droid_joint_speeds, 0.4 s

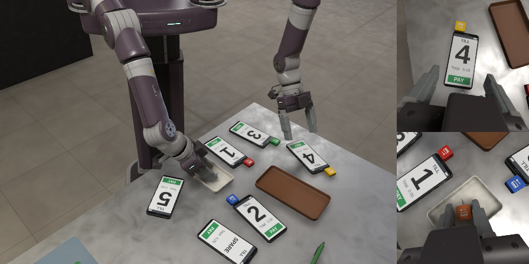R joints -22 102 -10 50 -123 -44 60, 518 136 872, -8 60 -80, 99 13 0, 34. L joints 42 69 9 108 -23 -42 -3, 426 437 913, 57 16 -81, 28 -96 1, 83. Torso joints 888. Camera 1180 5 1592, -76 11 -65, 13 99 1

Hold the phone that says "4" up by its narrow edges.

[-0.02, -0.30, 0.04, 0.31, 0.02, 0.01, -0.08, 0.64, 0.00, -0.01, -0.01, 0.00, 0.00, 0.04, 0.00, 0.11, 0.000]
